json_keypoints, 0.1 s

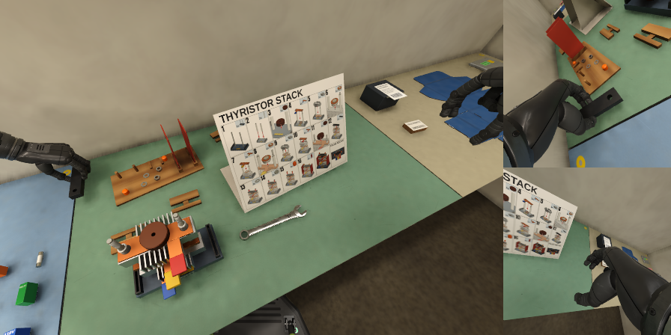R 409 -405 315, 0 0 -100, 100 0 0, 62, tips 15 8 124, 23 85 125, 6 85 126, -10 41 66, -21 39 59. L 467 543 60, 0 0 -100, -40 92 0, 24, tips 15 -27 124, 23 -66 125, 6 -66 125, -10 -43 56, -22 -42 51. Base. Head 0 48. Camera 112 -1 562, 61 0 -79, 0 -100 0
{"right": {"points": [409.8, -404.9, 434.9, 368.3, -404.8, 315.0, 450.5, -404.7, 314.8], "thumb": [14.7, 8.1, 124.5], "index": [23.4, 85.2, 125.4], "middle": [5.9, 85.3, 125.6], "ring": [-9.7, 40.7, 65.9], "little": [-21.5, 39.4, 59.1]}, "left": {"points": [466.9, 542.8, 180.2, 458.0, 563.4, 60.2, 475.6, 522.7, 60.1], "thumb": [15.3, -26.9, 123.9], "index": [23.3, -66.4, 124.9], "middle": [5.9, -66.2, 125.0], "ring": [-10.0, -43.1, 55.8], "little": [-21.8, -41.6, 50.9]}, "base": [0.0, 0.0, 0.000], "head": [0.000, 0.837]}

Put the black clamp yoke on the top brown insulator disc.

{"right": {"points": [403.5, -404.0, 437.4, 362.6, -404.0, 317.3, 445.2, -403.9, 317.5], "thumb": [14.8, 8.2, 124.5], "index": [23.4, 85.2, 125.5], "ring": [-9.8, 40.7, 65.4], "little": [-21.3, 39.4, 58.5]}, "left": {"points": [462.1, 543.9, 183.6, 456.7, 557.6, 63.6, 468.6, 530.4, 63.6], "thumb": [18.2, -52.9, 114.8], "index": [21.7, -53.0, 120.9], "middle": [5.5, -53.0, 119.8], "ring": [-10.1, -43.4, 55.7], "little": [-21.4, -41.6, 50.9]}, "base": [-47.8, 8.6, -0.001], "head": [0.002, 0.837]}
